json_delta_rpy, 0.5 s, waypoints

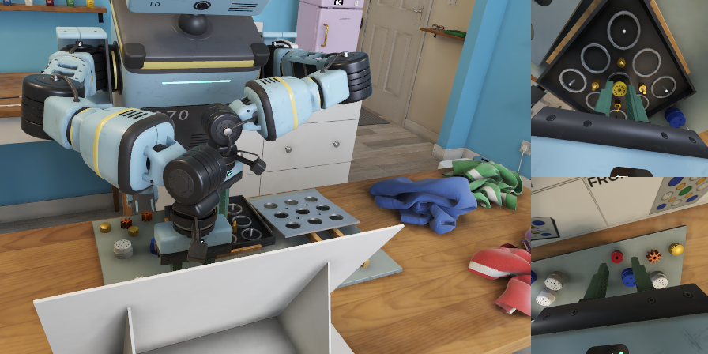R 651 -147 58, -1 -2 -100, 1 -100 2, 38. L 427 -26 43, 1 0 -100, 60 -80 1, 23. Base. Camera 1213 -309 557, -80 40 -44, 41 91 8

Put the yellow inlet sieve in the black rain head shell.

{"right": {"position": {"x": 0.1, "y": 0.3, "z": 0.1}}, "left": {"position": {"x": 0.0, "y": 0.1, "z": -11.7}, "grip": 0.11}}
